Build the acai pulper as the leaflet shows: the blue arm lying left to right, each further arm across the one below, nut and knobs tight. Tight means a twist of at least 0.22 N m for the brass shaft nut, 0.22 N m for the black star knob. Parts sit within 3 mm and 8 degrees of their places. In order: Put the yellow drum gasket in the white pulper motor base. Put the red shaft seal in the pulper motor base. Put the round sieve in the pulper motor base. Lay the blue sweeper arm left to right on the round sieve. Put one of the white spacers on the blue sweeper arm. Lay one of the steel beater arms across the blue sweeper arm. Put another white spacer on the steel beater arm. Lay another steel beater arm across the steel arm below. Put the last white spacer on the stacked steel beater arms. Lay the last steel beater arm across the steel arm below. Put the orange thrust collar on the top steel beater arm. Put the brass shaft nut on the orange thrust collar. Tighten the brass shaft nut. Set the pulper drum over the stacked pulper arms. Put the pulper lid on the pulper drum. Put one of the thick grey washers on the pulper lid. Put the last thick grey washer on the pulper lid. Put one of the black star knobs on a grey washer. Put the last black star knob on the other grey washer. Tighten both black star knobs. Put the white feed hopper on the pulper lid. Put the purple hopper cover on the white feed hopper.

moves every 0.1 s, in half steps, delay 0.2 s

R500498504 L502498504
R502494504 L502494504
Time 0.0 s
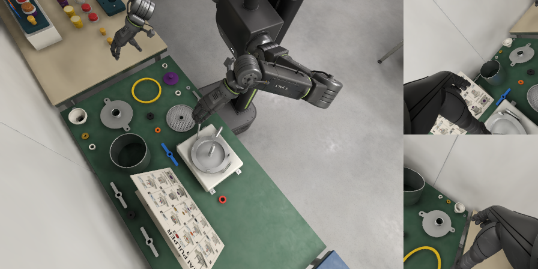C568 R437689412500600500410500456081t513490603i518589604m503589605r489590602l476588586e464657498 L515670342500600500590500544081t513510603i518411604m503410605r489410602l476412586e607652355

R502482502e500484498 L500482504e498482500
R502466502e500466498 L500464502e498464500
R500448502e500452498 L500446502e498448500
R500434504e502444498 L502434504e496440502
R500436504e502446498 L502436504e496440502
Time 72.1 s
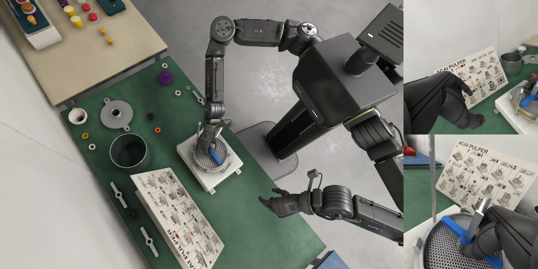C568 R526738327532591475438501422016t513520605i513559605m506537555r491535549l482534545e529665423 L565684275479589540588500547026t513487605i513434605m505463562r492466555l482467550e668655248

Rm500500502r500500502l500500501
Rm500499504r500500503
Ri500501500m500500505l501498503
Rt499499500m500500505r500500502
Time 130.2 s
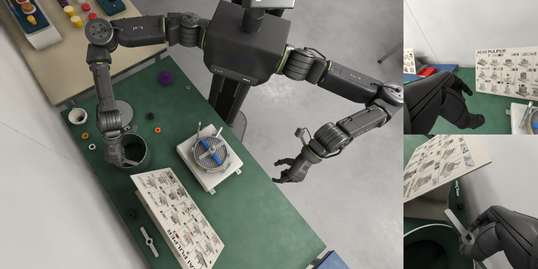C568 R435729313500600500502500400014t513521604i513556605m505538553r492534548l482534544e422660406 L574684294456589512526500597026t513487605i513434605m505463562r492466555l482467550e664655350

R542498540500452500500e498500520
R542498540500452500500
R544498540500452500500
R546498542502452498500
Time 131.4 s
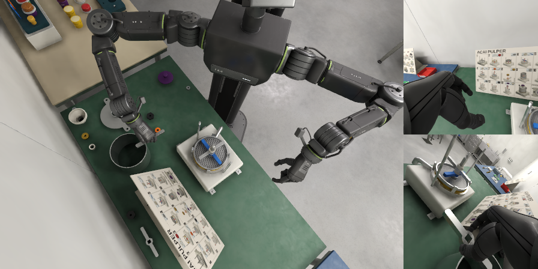C568 R461729338499600499576500435014t513521604i513556605m505538553r492534548l482534544e421663419 L574684294456589512526500597026t513487605i513434605m505463562r492466555l482467550e664654350

R568522562500452500500e499504490
R562536559500452500500e502504476
R551556550502452500500
R540570539502452498500
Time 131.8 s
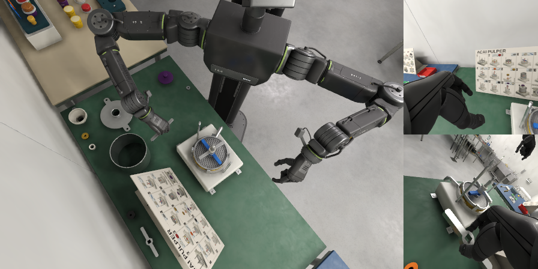C568 R474732350499600499592500462014t513521604i513556605m505538553r492534548l482534544e421664419 L574684294456589512526500597026t513487605i513434605m505463562r492466555l482467550e664655350

R526582526502452498500
R515588515500452498500
R507584507500456500500
R503578506500460500500
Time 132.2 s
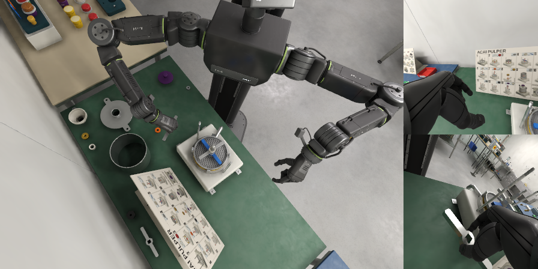C568 R480746355500600500599500490014t513521604i513556605m505538553r492534548l482534544e422668410 L574684294456589512526500597026t513487605i513434605m505463562r492466555l482467550e664655350

R502564504498466500500m500500499r499501499l500501499
R502550502498474500500
R500530502498484500500
hold
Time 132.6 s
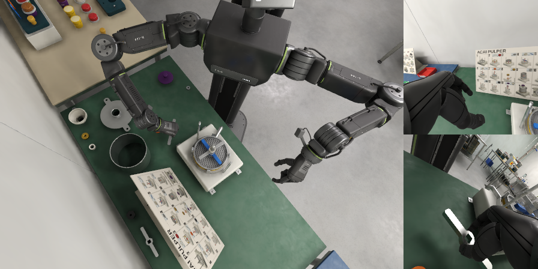C568 R480758356501600500599499511014t513521604i513556605m505538553r491535547l482535543e424674402 L574684294456589512526500597026t513487605i513434605m505463562r492466555l482467550e664655350

hold
hold
hold
R498506500500502502500e501496492
R496514500500504502500
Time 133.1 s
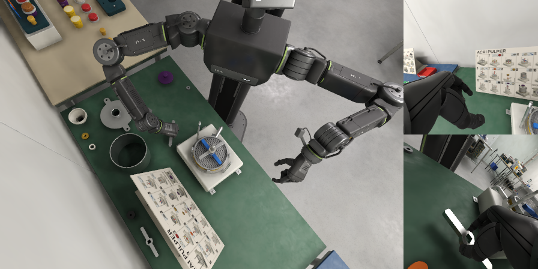C568 R480760356500600500599500514014t513521604i513556605m505538552r491535547l482535543e425675401 L574684294456589512526500597026t513487605i513434605m505463562r492466555l482467550e664655350

R496522502
R500526502
R500524502
R500520502
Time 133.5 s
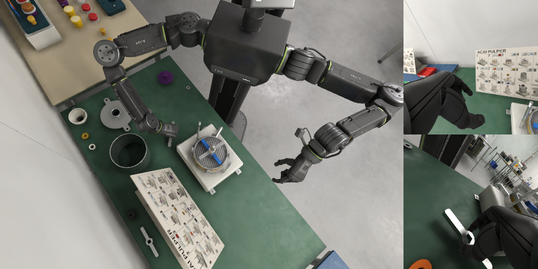C568 R479764356500600500599500513014t513521604i513556605m505538552r491535547l482535543e425676400 L574684294456589512526500597026t513487605i513434605m505463562r492466555l482467550e664655350

hold
R500504502
hold
hold
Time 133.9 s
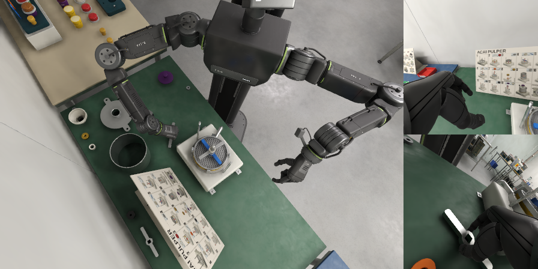C568 R479766356500600500599500513014t513521604i513556605m505538552r491535547l482535543e426677399 L574684294456589512526500597026t513487605i513434605m505463562r492466555l482467550e664655350

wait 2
Rt501509498i500492498
Rt499500500i500499500
Rt500499500i500501500
Rt500498500i501501500
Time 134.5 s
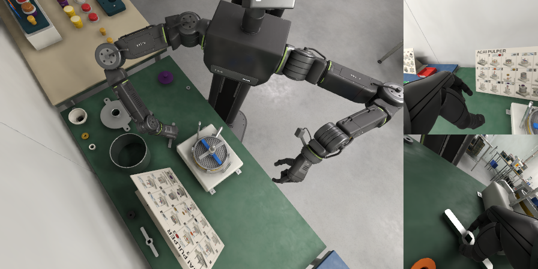C568 R479767356500600500599500513014t513521604i513557605m505538552r491535547l482535543e426678399 L574684294456589512526500597026t513487605i513434605m505463562r492466555l482467550e664655350

R500500502t500498500i500502500
Rt500498500i500502500
Rt500497500i500503500
Rm500499504r500500502l500500502
Ri500502500m500499505r500499503l500499503
Ri499502500m500500505r500499506l500498505
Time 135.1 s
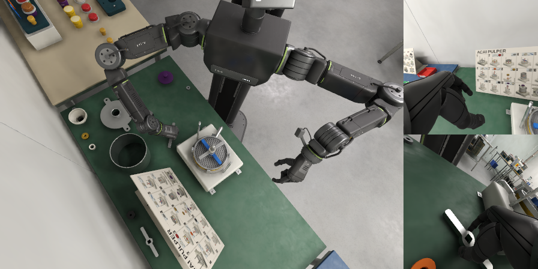C568 R479767356500600500599500513020t512517604i513561605m505538552r491535547l482535543e426678399 L574684294456589512526500597026t513487605i513434605m505463562r492466555l482467550e664655350

Rm500500505
Rm500500505l500500503
R500488502502508498500r500500502l501500501
R500468500508520495500r500500502l501500501
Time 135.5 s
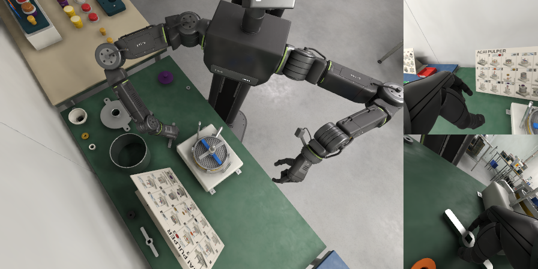C568 R479767356500600500599500513022t512515604i512563605m505537560r491534553l481533548e426678399 L574684294456589512526500597026t513487605i513434605m505463562r492466555l482467550e664655350

R500450500512532495500m500500501l501500501
R500438500515538493500l500500501
R500434500517542492500r500500501l500500501e487468533
R500430498517542492500e489470533
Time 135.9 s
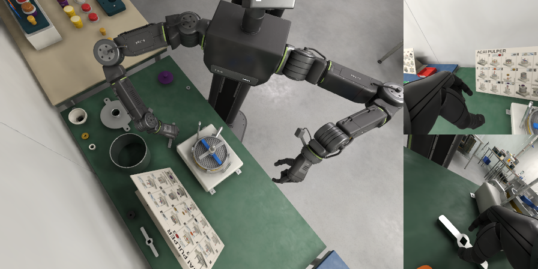C568 R479760356503600505600498497022t512515604i512563605m505536562r491534555l482533549e424675403 L574684294456589512526500597026t513487605i513434605m505463562r492466555l482467550e664655350

R500430498517542492500e491468531
R500430498517542492500
R500432500517544492500
R500432500517544492500
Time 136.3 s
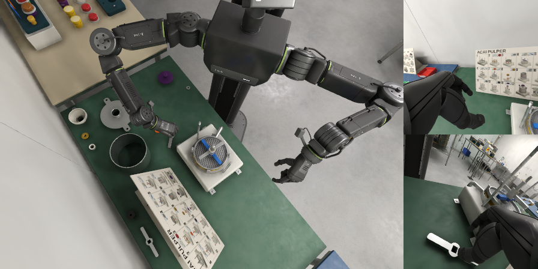C568 R480748355509599514596495472022t512515604i512563605m505536562r491534555l482533550e422669409 L574684294456589512526500597026t513487605i513434605m505463562r492466555l482467550e664655350

R500458500517544492500
R498500500517542492500
R498542500517542492500
R498562500517542492500
